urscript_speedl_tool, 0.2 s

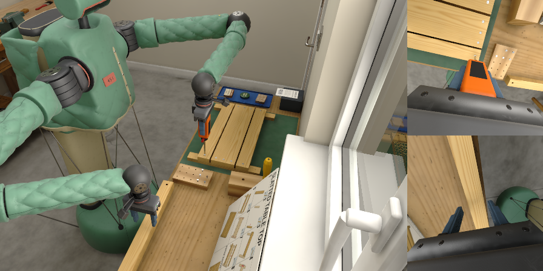R -201 929 665, 0 100 0, -96 0 27, 57. L 3 822 1034, 2 100 0, -31 0 -95, 42. Base. Camera 1009, 0 64 77, 100 0 0

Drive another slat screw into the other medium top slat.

speedl(in_tool([0.000, 0.000, 0.000, 0.00, 0.00, 0.00]), a=5) # right
rq_move(124) # right
speedl(in_tool([0.001, 0.000, 0.004, 0.00, 0.00, 0.00]), a=5) # left
rq_move(181) # left
set_base([0.000, 0.000, 0.00])
